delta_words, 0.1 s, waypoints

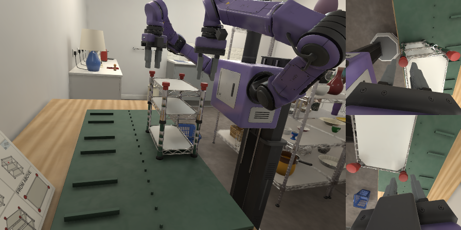R -78 88 905, 0 100 0, -79 0 -62, 36. L 120 89 713, 0 100 0, -100 0 2, 36. Base. Camera 407, 3 32 95, 100 -10 0

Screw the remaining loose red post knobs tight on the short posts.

R down 22 cw 1 L left 1 down 24 cw 1 B500500500
